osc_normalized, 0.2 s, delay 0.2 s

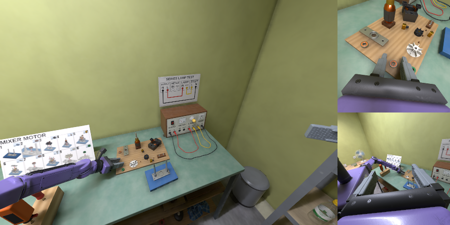R 321 -211 1365, 20 98 -7, 98 -20 1, 94. L 556 440 848, 71 -41 -57, -50 -87 0, 38. Base. Camera 138 20 1510, 85 19 -50, 22 -98 0

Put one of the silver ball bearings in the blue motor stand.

[0.000, 0.000, 0.000, 0.000, 0.000, 0.000, -1.00, -0.002, 0.004, 0.013, 0.000, 0.000, 0.000, 1.00, 0.000, 0.000, 0.000]
